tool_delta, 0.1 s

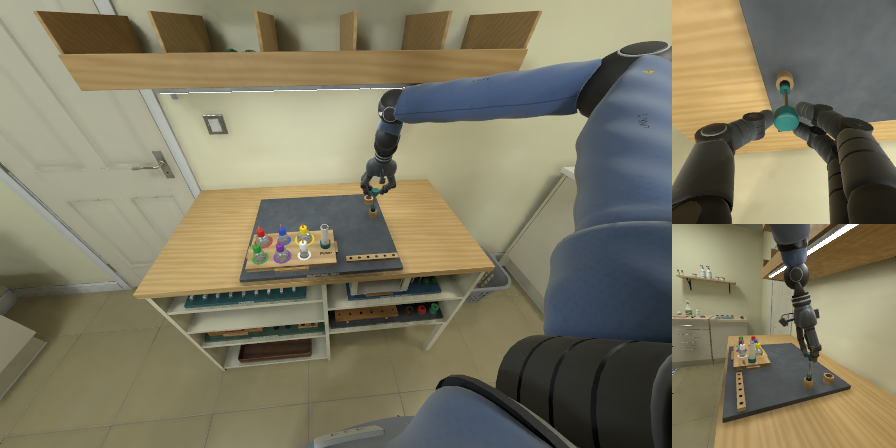R 166 514 791, 2 95 31, -99 -2 13, 24, tips 0 -23 177, 15 24 178, -15 23 178. Base. Head -20 41. Camera 672, 0 66 75, 100 0 0

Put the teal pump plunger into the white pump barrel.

R498511454500500500483t500516494i500489496m500487495
